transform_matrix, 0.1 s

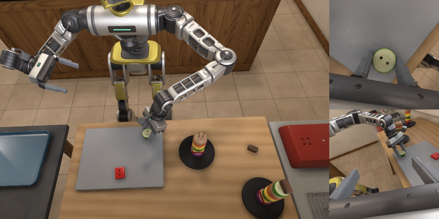R 356 -175 1124, 12 93 -34, 99 -14 -4, 110. L 482 107 899, 20 -37 -91, -87 -49 0, 45. Camera 881 213 1732, -53 -3 -85, -2 100 -3
right matrix: 0.090 0.989 0.121 0.356 0.329 -0.144 0.933 -0.175 0.940 -0.045 -0.338 1.124; gripper: 0.110
left matrix: 0.450 -0.869 0.205 0.482 -0.789 -0.494 -0.365 0.107 0.419 0.003 -0.908 0.899; gripper: 0.045

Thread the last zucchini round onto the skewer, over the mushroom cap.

right matrix: 0.090 0.989 0.119 0.356 0.329 -0.142 0.934 -0.175 0.940 -0.044 -0.338 1.124
left matrix: 0.576 -0.774 0.264 0.483 -0.702 -0.634 -0.326 0.111 0.419 0.003 -0.908 0.927; gripper: 0.042
